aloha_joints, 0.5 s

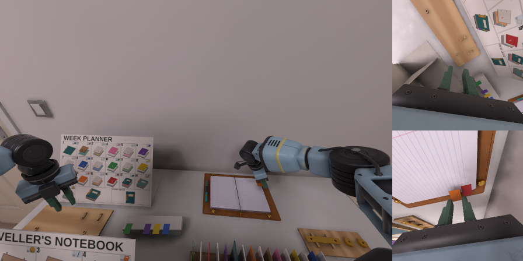R joints 102 46 -107 67 74 -87 -41, 530 -485 38, -18 -43 -88, 92 -39 0, 21. L joints 118 41 -103 83 96 -83 62, 567 277 174, 0 0 -100, 37 -93 0, 24. Torso joints 455. Base. Camera 171 -28 597, 83 -27 -49, -31 -95 0
[2.058, 0.723, -1.801, 1.444, 1.682, -1.441, 1.079, 0.22, 1.774, 0.801, -1.863, 1.175, 1.283, -1.516, -0.713, 0.19, 0.455, 0.000, 0.000, 0.000]

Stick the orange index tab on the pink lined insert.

[2.058, 0.723, -1.801, 1.444, 1.682, -1.441, 1.079, 0.22, 1.755, 0.799, -1.863, 1.161, 1.278, -1.498, -0.716, 0.18, 0.455, 0.000, 0.000, -0.001]
